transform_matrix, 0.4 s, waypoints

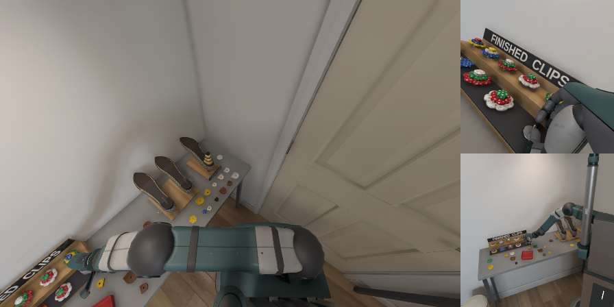R 15 762 22, -24 32 -92, 29 92 25, 5, tips 17 32 106, 18 61 108, 7 43 74. Base. Camera 15 174 802, 61 1 -79, 1 -100 0
matrix: -0.928 0.286 -0.239 0.015 0.201 0.924 0.324 0.762 0.314 0.252 -0.915 0.022; gripper: 0.005; thumb: 0.017 0.032 0.106; index: 0.018 0.061 0.108; middle: 0.007 0.043 0.074
base: 0.000 0.000 0.000

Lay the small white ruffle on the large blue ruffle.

matrix: -0.923 0.301 -0.239 0.019 0.218 0.922 0.320 0.760 0.317 0.243 -0.917 0.045; gripper: 0.006; index: 0.018 0.063 0.108; middle: 0.006 0.043 0.073
